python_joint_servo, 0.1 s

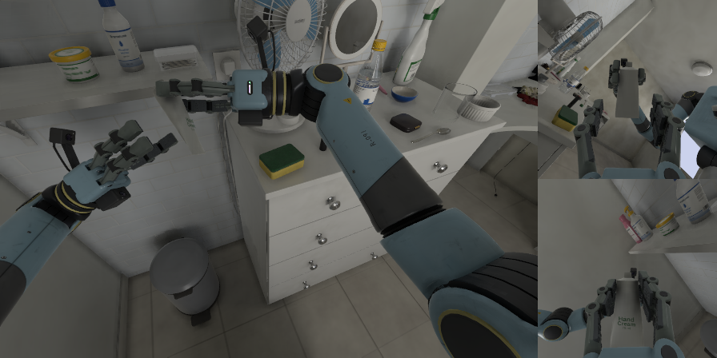R joints 10 -2 94 -97 70 -36, 505 -12 1177, 35 94 1, 74 -26 -62, 36. L joints 26 -1 44 115 -100 116, 477 24 1125, -2 -89 46, -70 34 63, 74. Torso joints 654. Head -21 46. Camera 146 -29 1334, 64 -25 -72, -37 -93 0
right.servo_j([0.178, -0.041, 1.648, -1.689, 1.228, -0.633])
right.gripper.move(0.036)
left.servo_j([0.448, -0.024, 0.761, 2.001, -1.739, 2.030])
left.gripper.move(0.074)
torso.move(0.654)
head.move(-0.375, 0.805)

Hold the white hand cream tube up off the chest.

right.servo_j([0.178, -0.040, 1.649, -1.689, 1.228, -0.632])
right.gripper.move(0.000)
left.servo_j([0.420, -0.079, 0.833, 1.977, -1.703, 2.070])
